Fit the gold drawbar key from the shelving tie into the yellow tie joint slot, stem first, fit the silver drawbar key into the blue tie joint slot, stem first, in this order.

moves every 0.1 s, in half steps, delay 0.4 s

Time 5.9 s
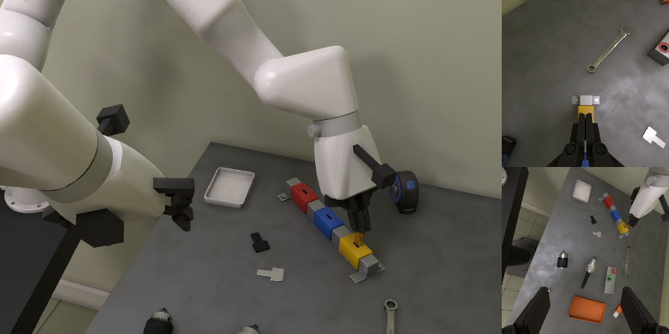C539 R470620373526588540596473496089e356557309 L545670426524587457413500451002e439574478

L500510500
hold
L500502500
hold
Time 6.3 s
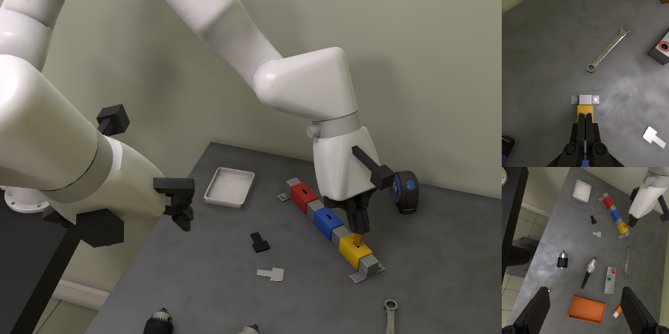C539 R470620373526588540596473496089e356557309 L544671426524587457413500451002e439575478

hold
L500508500
L500518500
L499524498
L499522498
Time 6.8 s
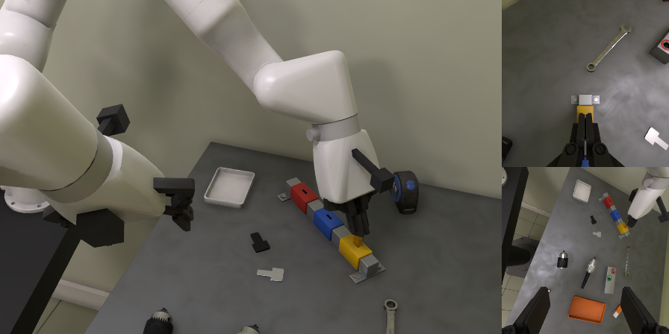C539 R470620373526588540596473496089e356557309 L544672426524587457413500451002e440575478

L500516500
L500512500500500500512
hold
hold
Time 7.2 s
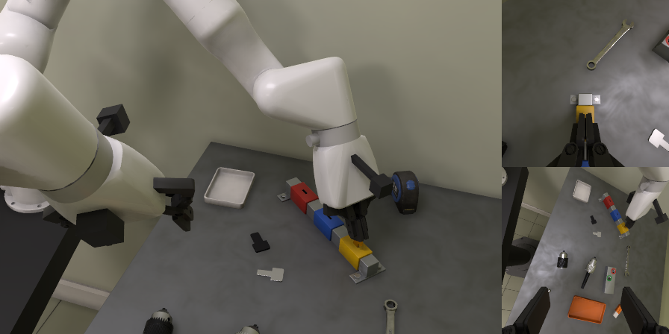C539 R470620373526588540596473496089e356557309 L544676426524587457413500451002e441577478

hold
hold
hold
L500478500500500500516
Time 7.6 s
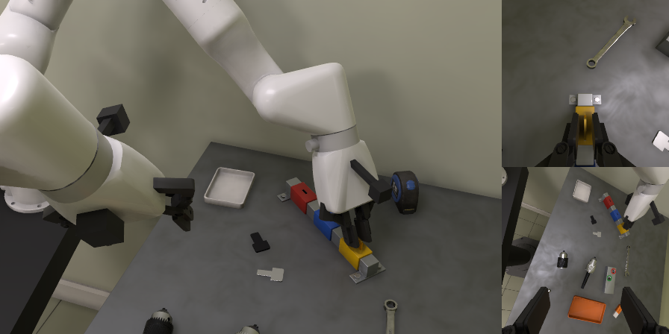C539 R470620373526588540596473496089e356557309 L544678426524587457413500451018e442577478

L500458500502502499524
L497456499505510497500
L492476498508520495500
L484492498513528491500
L483488496516534487500
L478494492517536489500
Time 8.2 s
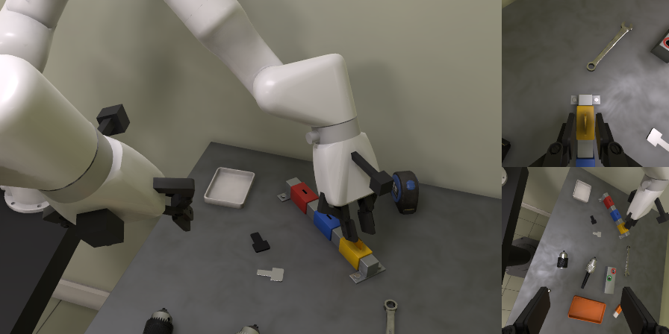C539 R470620373526588540596473496089e356557309 L544671425524587458412502453042e439575478

L476500492517536489500
L477500494517536489500
L476498492517536489500
L477502494517536489500
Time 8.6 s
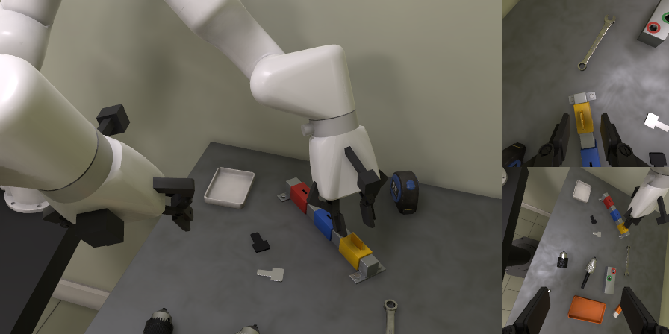C539 R470620373526588540596473496089e356557309 L541670425521590462404512474042e437573477

L477502494517534489500
L478504492517536489500
L478502495517536489500
L478504495516536487500
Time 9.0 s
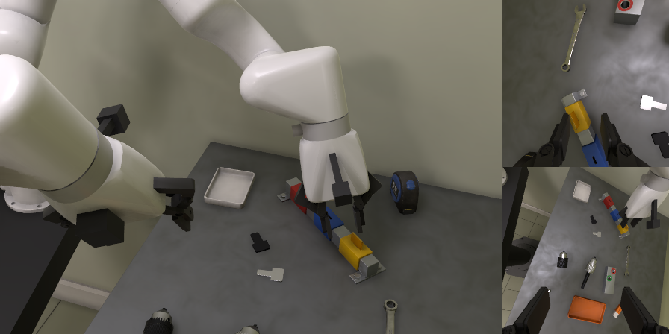C539 R470620373526588540596473496089e356557309 L536670423520592467402521500042e435571477

L477504494516536487500
L477506494517536489500
L480502494518534488500
L478504492517534489500
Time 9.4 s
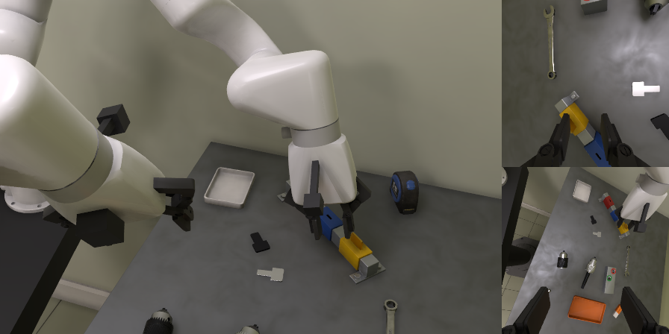C539 R470620373526588540596473496089e356557309 L532670422520594473408527527042e433569476

L477506494517536489500
L479506497516536487500
L480506494516536487500
L477508491517536489500
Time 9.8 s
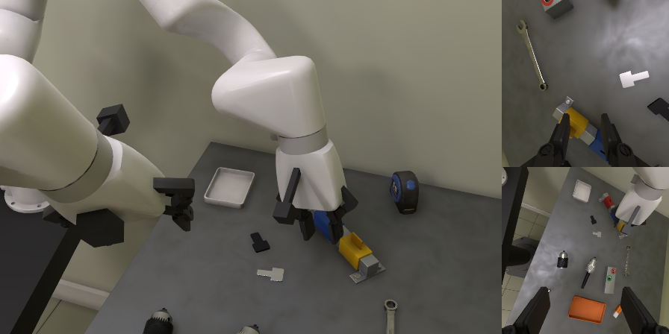C539 R470620373526588540596473496089e356557309 L527671421522595479420529552042e430568474

L480506494518536488500
L480504494516534487500
L478508495517534489500
L479508497517534489500
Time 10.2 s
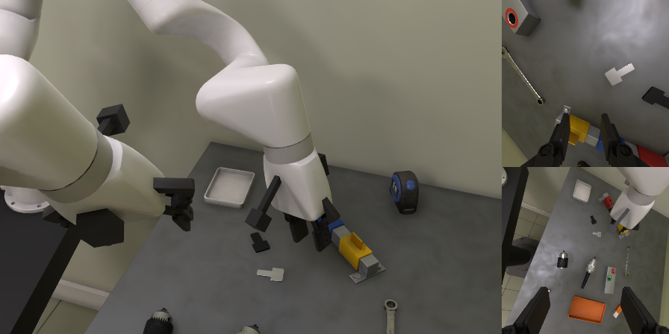C539 R470620373526588540596473496089e356557309 L523673420525596484438528573042e428566473

L478508492517536489500
L480510494517536489500
L481510496516536487500
L481510493516536487500
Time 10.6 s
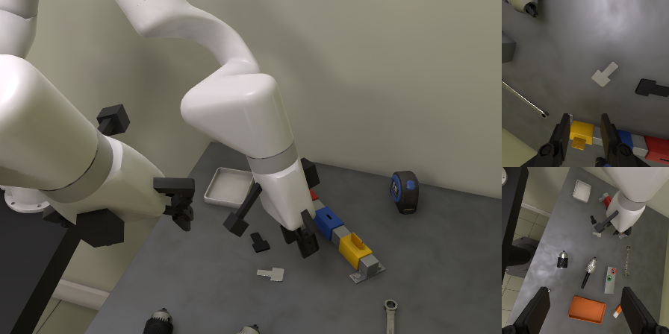C539 R470620373526588540596473496089e356557309 L519674419530595489461523589042e425565472

L481512493517534489500
L482514495517534489500
L482514495516534487500
L487516499512528490500
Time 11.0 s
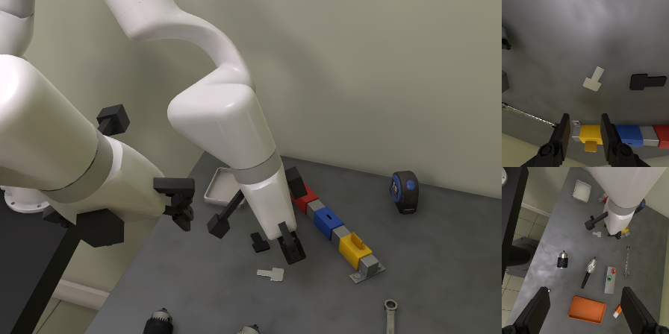C539 R470620373526588540596473496089e356557309 L515676417535593492486514598042e423564471

L493512497510522494500
L497508499507514496500
hold
hold
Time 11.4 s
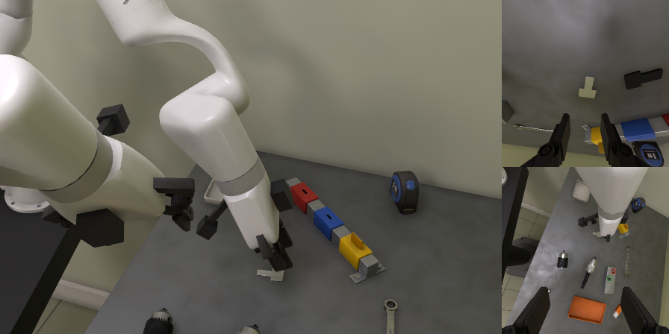C539 R470620373526588540596473496089e356557309 L512679416541591493509503599042e423564470

hold
hold
L501514502500502500497
L503528501500502500495
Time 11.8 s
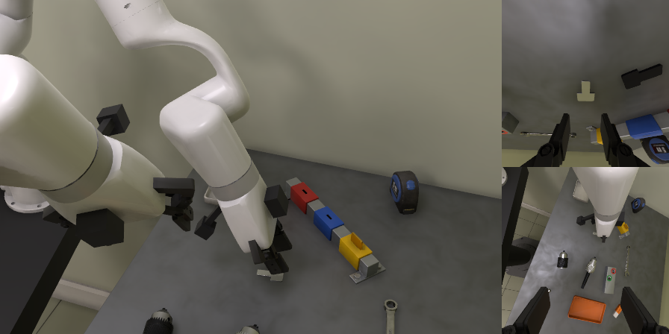C539 R470620373526588540596473496089e356557309 L511680416542591493516500599042e423564469

L502538503
L503530501
L501520502
L500514500
L500508500
L500506500
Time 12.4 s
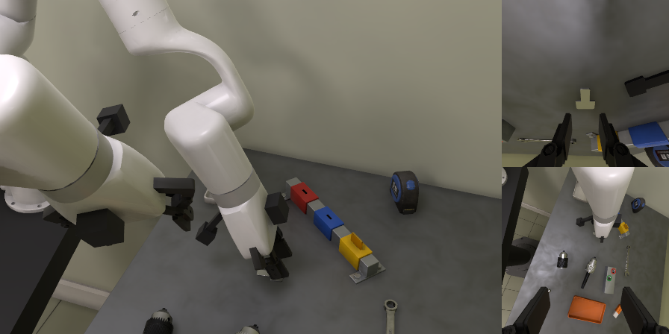C539 R470620373526588540596473496089e356557309 L511685417542591493516500599037e427566468

hold
hold
hold
L500500500500500500463
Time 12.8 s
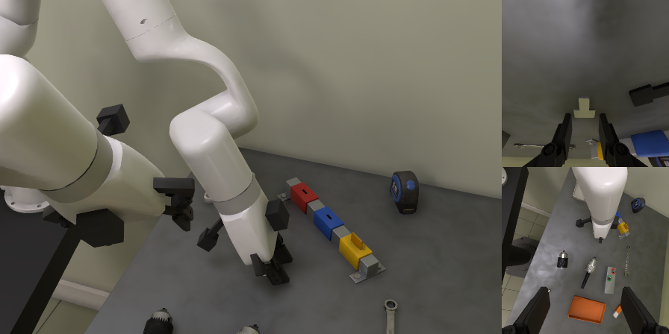C539 R470620373526588540596473496089e356557309 L512688417542591493516500599037e429567467

hold
hold
hold
hold
hold
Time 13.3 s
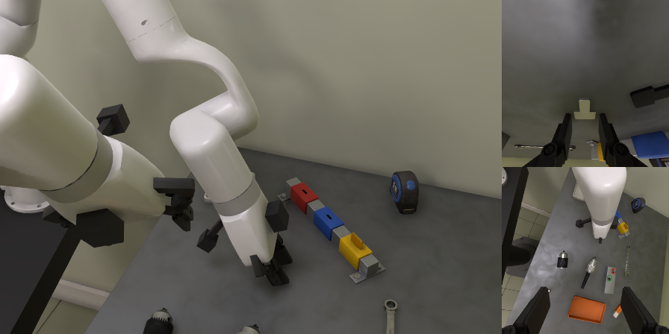C539 R470620373526588540596473496089e356557309 L512687417542591493516500599029e428567467

L500496500
L497490499500498500500
L487486501500488500500
L472488501500480500500
L461494502500472500500
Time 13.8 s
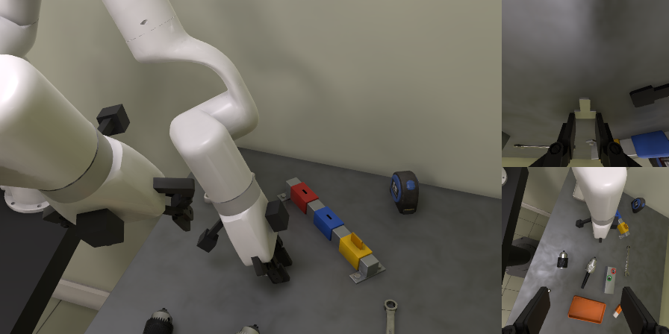C539 R470620373526588540596473496089e356557309 L512687417542591493517500599027e428567467

L457498504500468500500
L454502503501466502500
L453504504503466501500
L461504502502472499500
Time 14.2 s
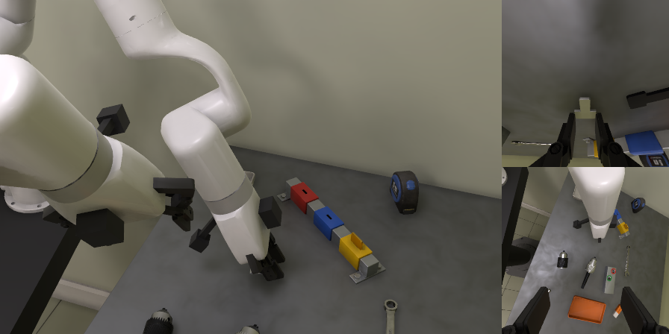C539 R470620373526588540596473496089e356557309 L507685417542591498505500600027e424565466

L471508502500478500500
L484510501
L493508500501494502515
hold
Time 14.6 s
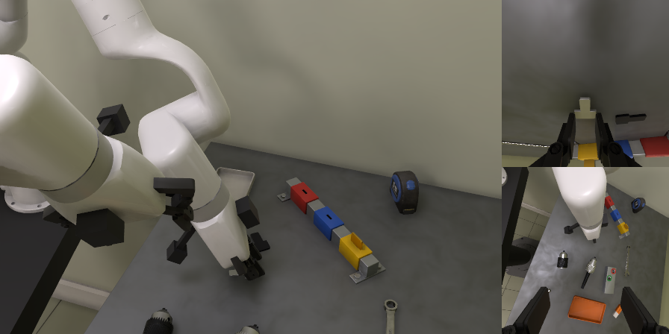C539 R470620373526588540596473496089e356557309 L498686418542590507482500598027e419563464

L500502500500500500500
L500500500
hold
hold
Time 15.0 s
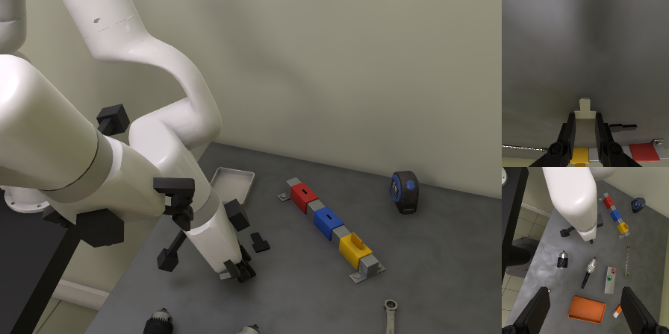C539 R470620373526588540596473496089e356557309 L496687418541591510476500597036e419563464

L503494501498500511500
L503488501494500520500
L507486503492500529500
L503492501492500536500
L504494500491500537500
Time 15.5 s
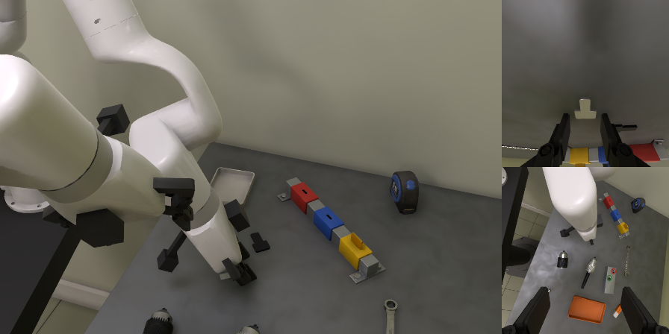C539 R470620373526588540596473496089e356557309 L496687418540591510477500597042e419563464

L500496500491500537500
L500496500491500537500
L503496501490500540500
L502498499490500540500
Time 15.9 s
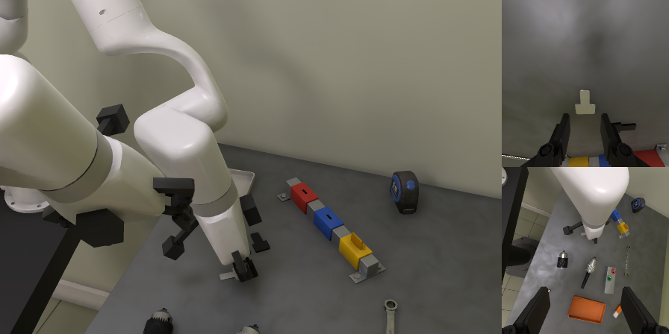C539 R470620373526588540596473496089e356557309 L497685418520598505476499597042e421563467

L503496501492500539500
L500496500492500539500
L501498502492500539500
L501500502490500540500
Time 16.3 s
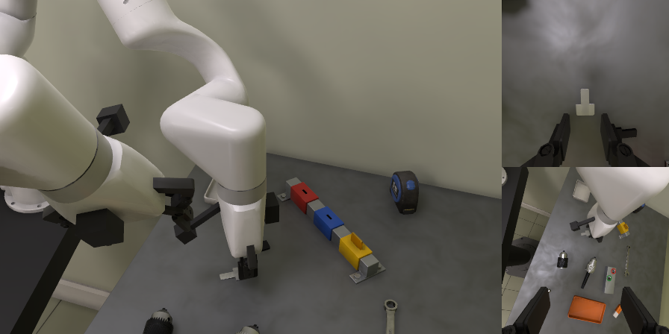C539 R470620373526588540596473496089e356557309 L497684418494600499477500597042e428567471

L500500500490500540500
L501500502492500539500
L499502503492500539500
L499502503492500539500
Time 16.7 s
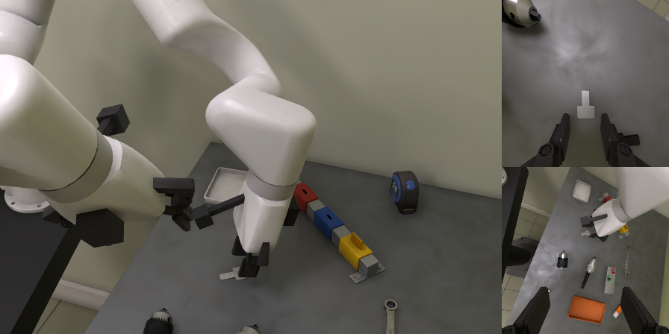C539 R470620373526588540596473496089e356557309 L497684418469595492477500597042e438574473

L499504503493500540500
L497504499493500540500
L497506499493500538500
L498506501495500532500
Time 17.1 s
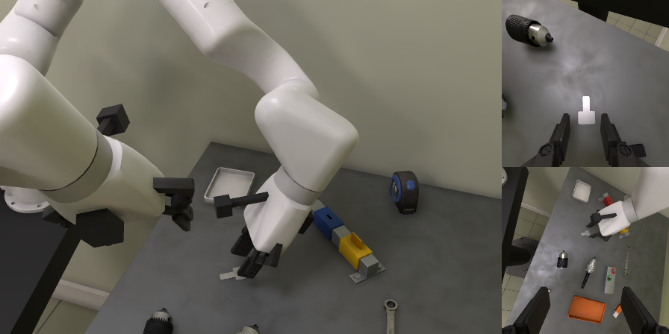C539 R470620373526588540596473496089e356557309 L496683418445583486477501597042e449585474

L498506501496500524500
L497504499498500516500
L500504500498500508500
L500502500
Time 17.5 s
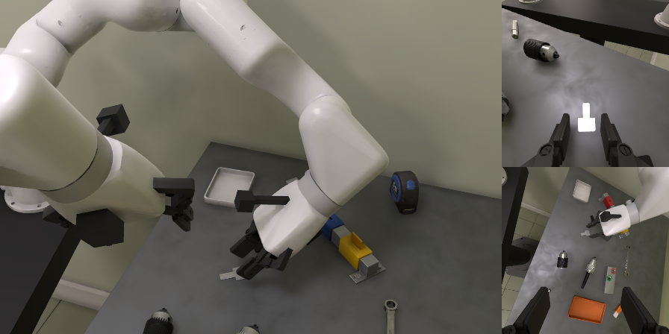C539 R470620373526588540596473496089e356557309 L496684418426565482476501597042e458600473

hold
hold
hold
L498506501502498499495
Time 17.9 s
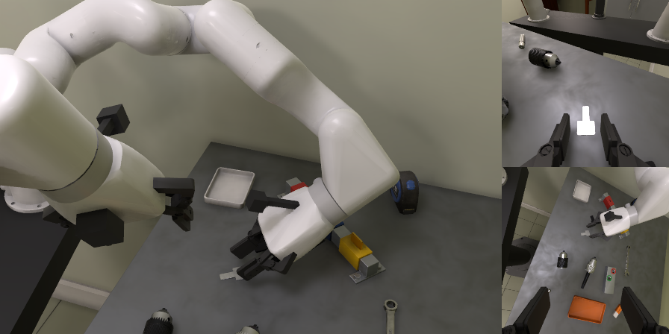C539 R470620373526588540596473496089e356557309 L496684418421557480476501597042e460606472

L497512502
L497514502500498500500
L500512500
L500508500
L500506500
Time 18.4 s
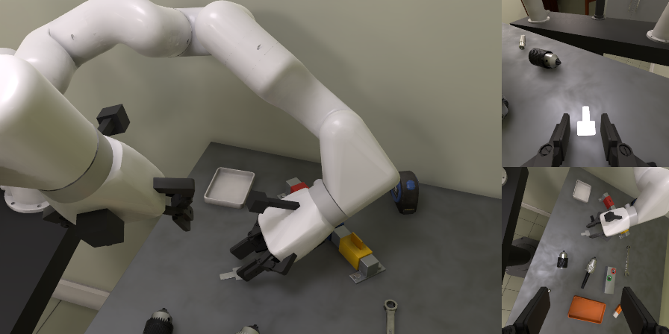C539 R470620373526588540596473496089e356557309 L496685418421558480476500597037e460606473

hold
L500502500500500500463
hold
hold
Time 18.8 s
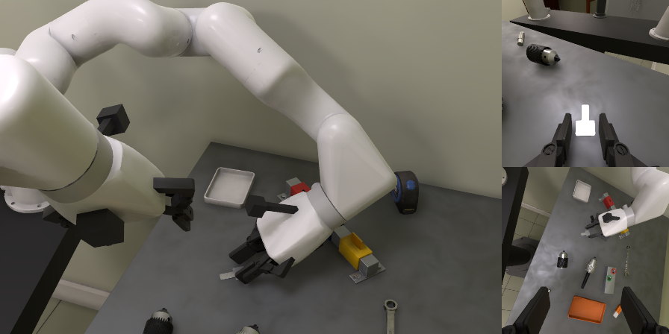C539 R470620373526588540596473496089e356557309 L496687418421557480475500597037e460606473

hold
hold
hold
L497488499
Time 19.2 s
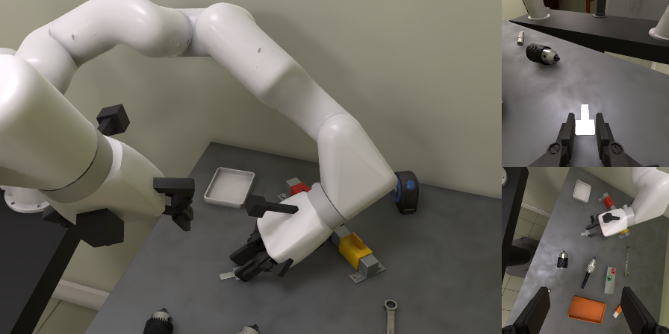C539 R470620373526588540596473496089e356557309 L496687418421557480475500597027e460606473

L497476499
L503470501505498492500
L507474503508498483500
L512474507512496474500
L519472511512496466500
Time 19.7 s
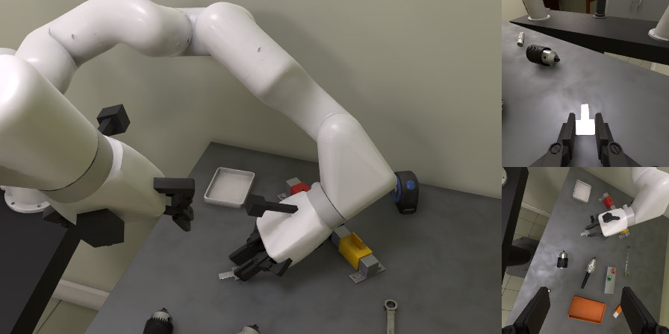C539 R470620373526588540596473496089e356557309 L495685418421557480475500597027e460605473

L525470517514496462500
L526474519516496461500
L529476519516494461500
L532478520514494462500
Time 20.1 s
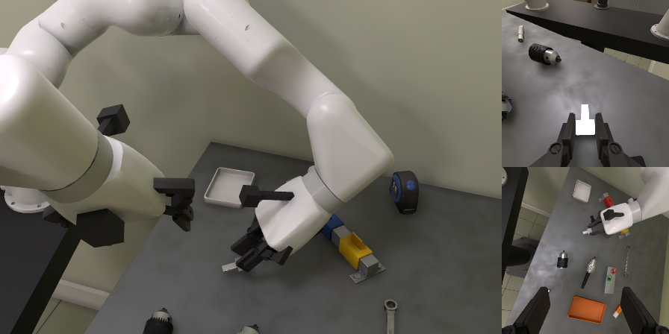C539 R470620373526588540596473496089e356557309 L498680419431570482473498596027e454593474

L533480522515496464500
L533482522517496463500
L534484519516496461500
L533486522516496461500
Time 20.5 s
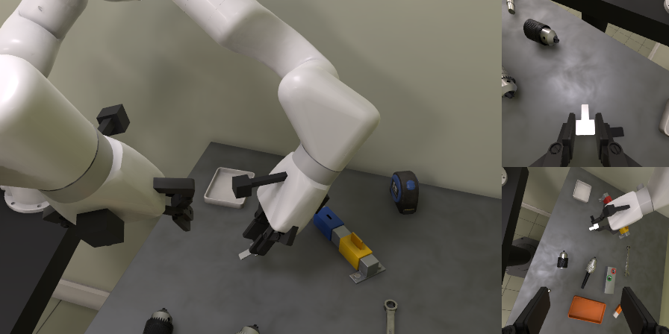C539 R470620373526588540596473496089e356557309 L503675423452587488469495595027e445580475

L535486525516494461500
L536486522516494461500
L536488522516496461500
L536490522514496462500
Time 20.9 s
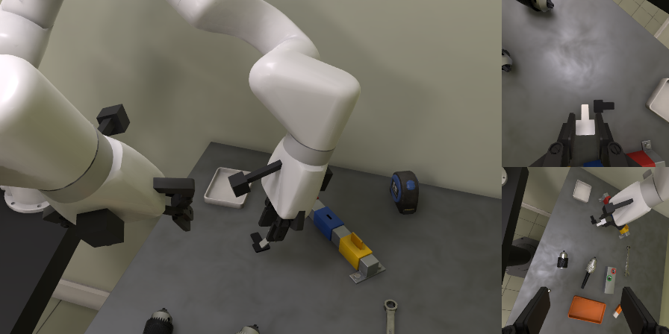C539 R470620373526588540596473496089e356557309 L510672428476597498465494593027e436572473

L537490524517496463500
L538492526517494463500
L537496524516496461500
L536500527516496461500
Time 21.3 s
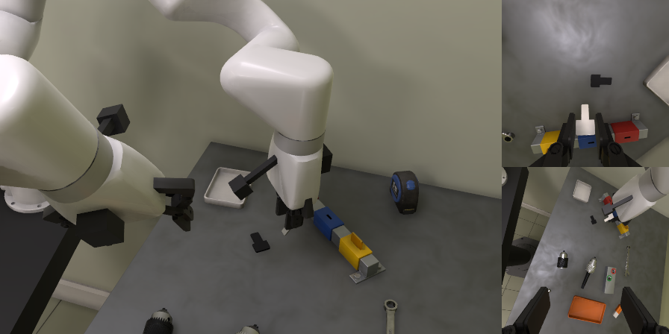C539 R470620373526588540596473496089e356557309 L517669432502600507460494591027e429567472

L537506524516496461500
L534510519515496464500
L523516514511496469500
L515518509510498475500
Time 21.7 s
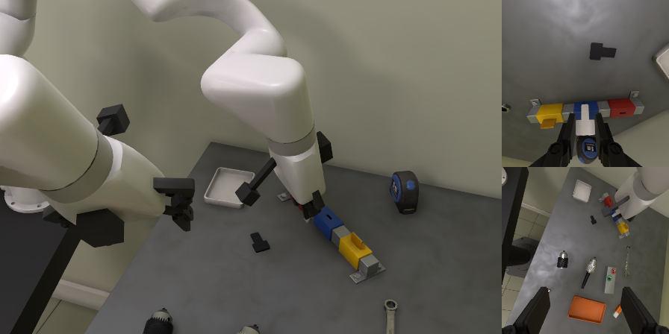C539 R470620373526588540596473496089e356557309 L525668438526595519455495589027e425565470

L508516505508498483500
L504512502505498490500
hold
L500502500501500497500
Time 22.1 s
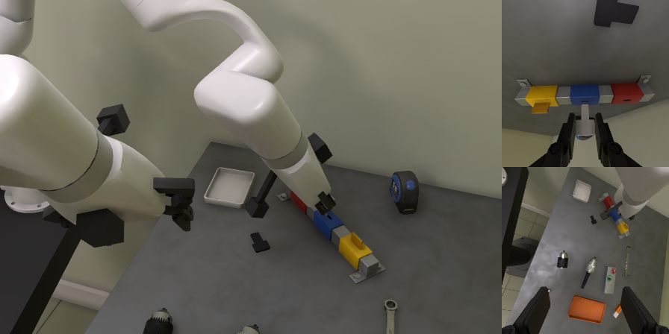C539 R470620373526588540596473496089e356557309 L530670441545585527452498588027e425565468

hold
hold
hold
hold
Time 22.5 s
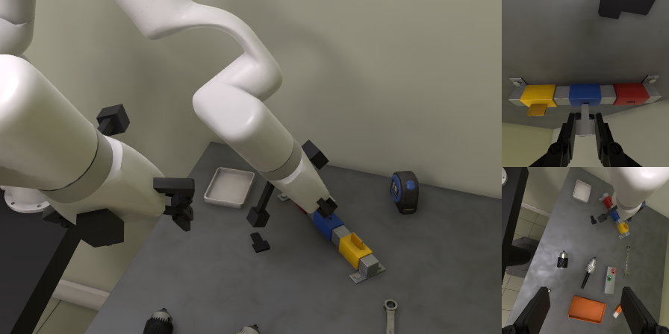C539 R470620373526588540596473496089e356557309 L531672441549582529451498587027e426566467

hold
L501502502
L501504502
L501508502
L501510502
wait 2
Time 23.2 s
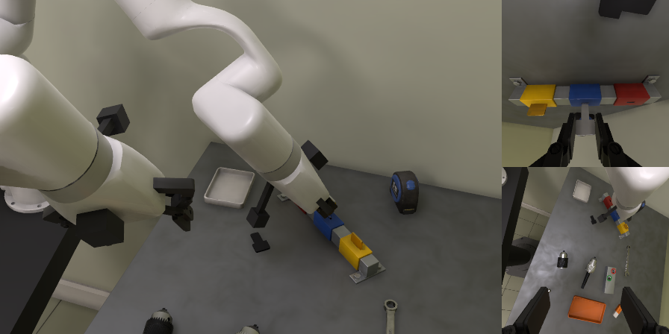C539 R470620373526588540596473496089e356557309 L531672441549582529451498587027e426566467

hold
L499510498
L499520498
L500526500
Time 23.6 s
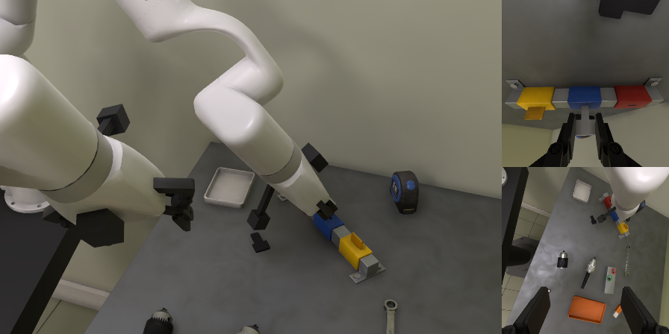C539 R470620373526588540596473496089e356557309 L531674441549582529451498587027e427566467

L500522500
L502514499
L500510500500500500513
L500504500
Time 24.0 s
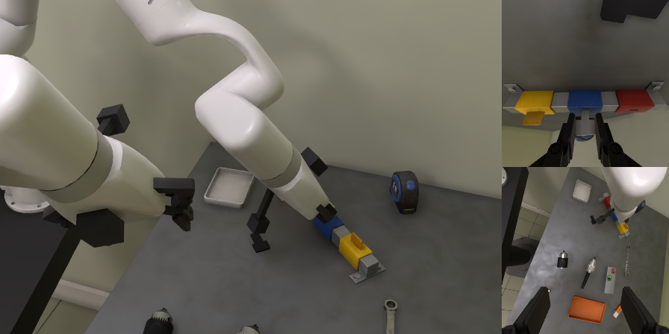C539 R470620373526588540596473496089e356557309 L531677441549582529451498587027e428567466

hold
hold
hold
hold
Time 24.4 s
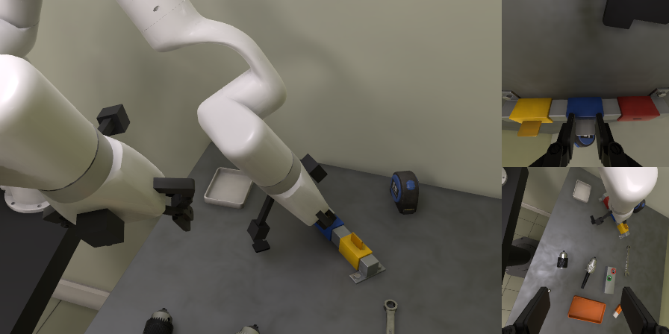C539 R470620373526588540596473496089e356557309 L531679441549582529451498587039e430568466

L500486500500500500515
L497468499500500500540
L485442491500500500540
L469430482501500502533
L464418478
L468420480
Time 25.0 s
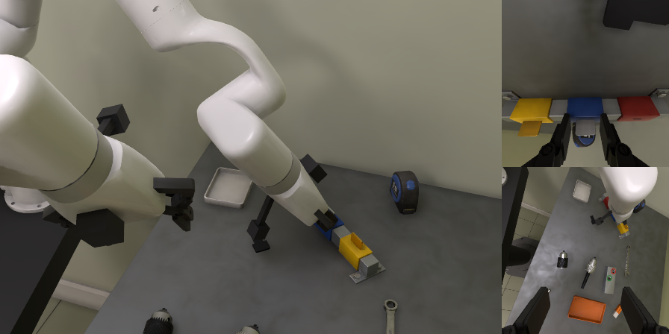C539 R470620373526588540596473496089e356557309 L531678441549582529451498587048e428567466

L475436487
L484452489
L491474494
hold
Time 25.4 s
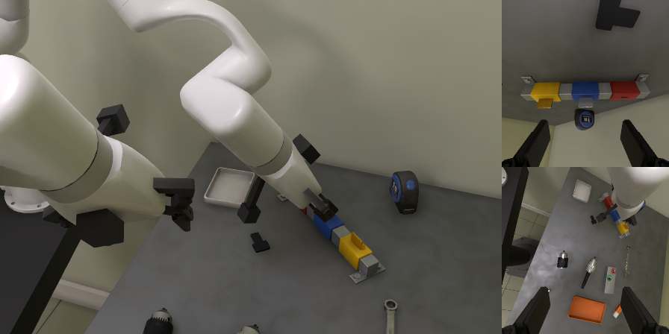C539 R470620373526588540596473496089e356557309 L525663438549582529451498587089e417561468

hold
L501500502
hold
hold
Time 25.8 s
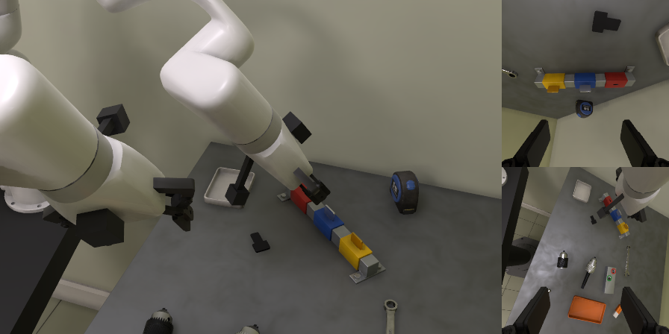C539 R470620373526588540596473496089e356557309 L522655436549582529451498587089e412560468

hold
hold
hold
hold
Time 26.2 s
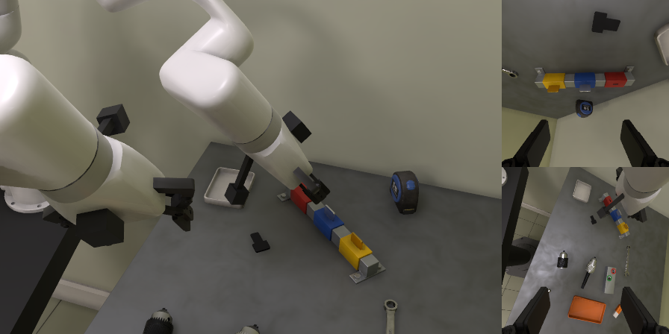C539 R470620373526588540596473496089e356557309 L522655436549582529451498587089e412560468

hold
hold
hold
hold
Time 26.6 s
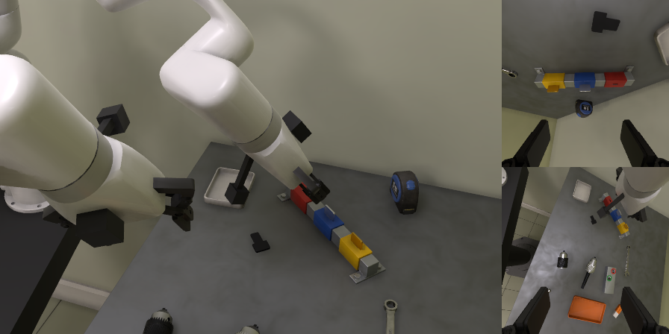C539 R470620373526588540596473496089e356557309 L522655436549582529451498587089e412560468

done
